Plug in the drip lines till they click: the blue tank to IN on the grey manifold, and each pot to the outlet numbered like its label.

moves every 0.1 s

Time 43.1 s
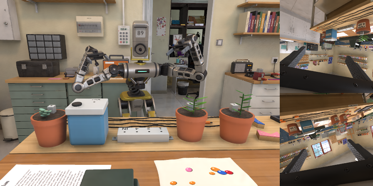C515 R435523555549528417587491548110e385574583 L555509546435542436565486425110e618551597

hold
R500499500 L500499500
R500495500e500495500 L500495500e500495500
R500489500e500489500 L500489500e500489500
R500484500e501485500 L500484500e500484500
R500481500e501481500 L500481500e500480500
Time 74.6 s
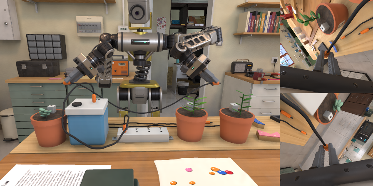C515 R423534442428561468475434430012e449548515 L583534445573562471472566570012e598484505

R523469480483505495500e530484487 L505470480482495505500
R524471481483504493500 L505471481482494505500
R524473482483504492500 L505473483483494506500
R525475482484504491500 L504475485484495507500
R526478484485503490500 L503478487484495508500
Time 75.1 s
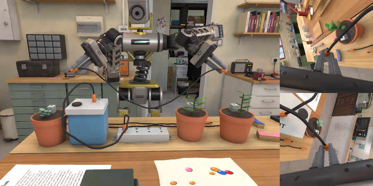C515 R436519432433559455460420456012e461538508 L586520436569559459457580542012e600480507

R527480486485502489500 L503480489484495509500
R529482487486502488500 L504482492485495511500
R532483489488502487500e513484494 L504483494487494512500
R534484490490502486500e506483492 L504484495488494512500
R535485490491501485500e503482490 L504485495489493513500
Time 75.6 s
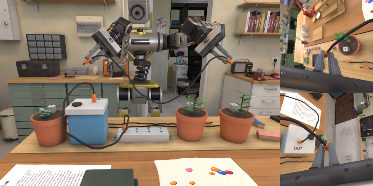C515 R452510425445561444439424476012e468529504 L588510432561562451437576516012e604479510

R537486491492501484500e503482490 L505486496490493514500
R538487493494501483500e503480490 L506487496490493515500
R539487493495502483500e504478491 L506487496491492515500
R540488493496502483500e506477492 L506487497493491515500
R540489494498501483500e506476493 L505488498493492515500
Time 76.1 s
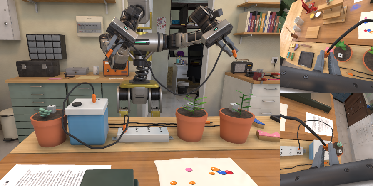C515 R474503421463570438418444486013e470518499 L591503430550570449417555494012e607478513

R541489494499501483500e506475494 L506489498493491515500
R541489495500501483500e506474495 L507490498494491515500
R540490495500501483500e506475496 L506491498495491516500
R540491495501500483500e505475497 L505491497495491516500
R538496495501499484500e501480497 L505494497494491515500
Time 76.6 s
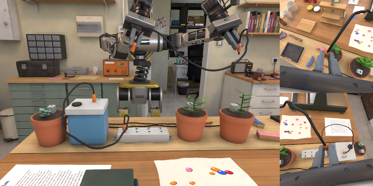C515 R496498418485578439405472488013e474504497 L594498429537578449407527475012e609478515

R531512495499497485500e495502498 L504506496493493513500
R523530494498495486500e489525501 L503519495492496512500
R516545495497494488500e482538501 L501528495492498509500
R510551497497495491500e476540502 L501532496493499506500
R507555498497496494500e477539506 L500534497494500504500
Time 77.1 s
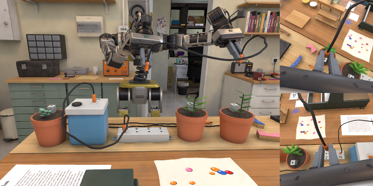C515 R506518415506576435402492481013e467515497 L595510427527576441406507467012e614485520

R506555498498496495500e484537511 L500534498494501503500
R506555499497496495500e489537515 L500535498495501502500
R505554499497496496500 L500535498495501502500
R503553499496496497500 L500535499495502501500
R502553499496495497500 L500535499495502501500
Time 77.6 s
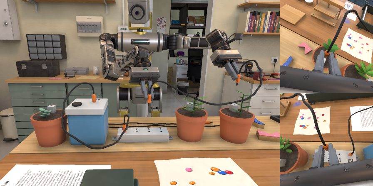C515 R508548414517571432404498474013e460534505 L595529426522571433405500469012e618493525

R502552500496495497500 L500534499495502501500
R501548499497496497500 L499531499496503500500
R501536500497497498500 L499524499497503500500
R501523500498498499500 L500515500498502500500
R500511500 L501507500
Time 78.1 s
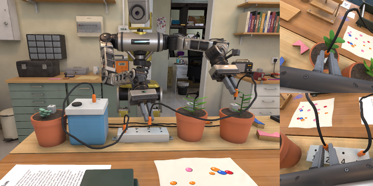C515 R509567414523567430405500468013e457543512 L595542425519567428404498473012e619499527

L500502500
hold
hold
hold
hold
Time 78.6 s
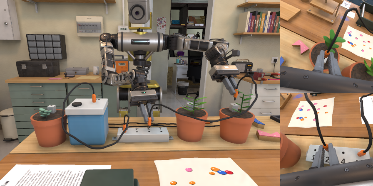C515 R509567414523567430405500468013e457543512 L595542425519567428404498473012e619499527

R500504500 L500505500499500500500
R500508500500500499500 L501510501
R500510500 L501511501
R500510501 L500509500
R499511501 L499510500
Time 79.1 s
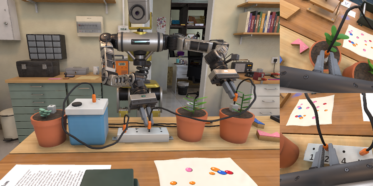C515 R509572414524567430405500468013e457544513 L595547425519566428404498473012e619501527

R499511501 L499512501500499501500
R499513502502499501500 L500513502501500501500
R498516502505500502500 L500516502504500501500
R497517502 L501517502505500501500
R497520502506500502500 L501519502506500501500
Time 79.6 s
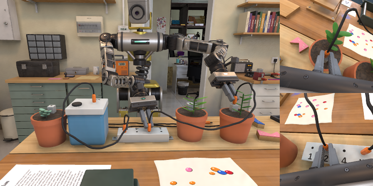C515 R509574414524567430405500468013e457544513 L595550425519567428404497472012e619502527

R497520502 L501519501
R497516501
R498511501503501501500 L501511500503500501500
R499506500502501501500 L501506500502500501500
R500501500501501500500 L500502500501500500500
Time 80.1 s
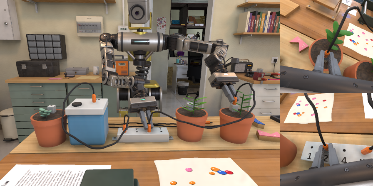C515 R509575414524568431405500468013e457544513 L595550425518567428404497473012e619503527

R500498500499500500500 L500498500499499499500
R500497500 L500497500
hold
hold
R500497500499500499512 L500497500499500500513
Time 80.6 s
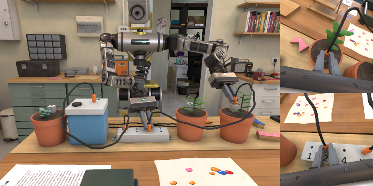C515 R509575414524568431405500467013e457545513 L595550425519567428404497472013e619503527

hold
R500498500
hold
R499499502500500502500 L499499503501501499500
R497492507500500503500 L498492508501501498500
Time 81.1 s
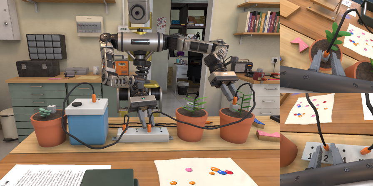C515 R509573415524567430405499467025e457545513 L594549426519566428404498473025e619502528

R494486514499500506500 L497487514502502494500
R489482521497499510500 L496485519504504489500e505489506
R486483524496498514500 L495489520505506486500
R482488522496497516500 L496495518506507485500
R480491519497497517500e482504503 L496500515507507484500
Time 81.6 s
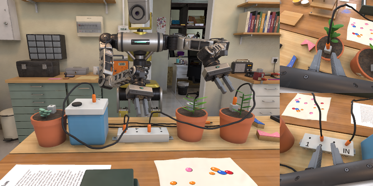C515 R503565425513567427408479465025e451550518 L593543435527567430404519481025e621498530

R477493517498497518500 L496502513507507484500
R476493515498496518500 L496502511507507484500
R475495514499496518500 L496502510508507484500
R474495512500497518500 L496502509509508484500
R472496510501497517500 L496502508509508485500
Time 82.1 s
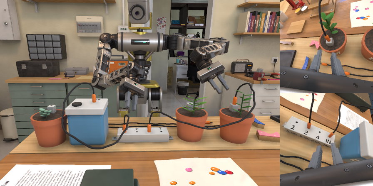C515 R488561434493566426425448460025e441550518 L591544442538566436414551501025e620498528

R472496509501497517500 L496502507509507485500
R472497508502496517500 L496502506510507485500
R472497507503497517500 L496503505511507486500
R471498507504497518500 L496503505511507486500e493496489
R471498507505497517500 L497504505511507486500e493494489
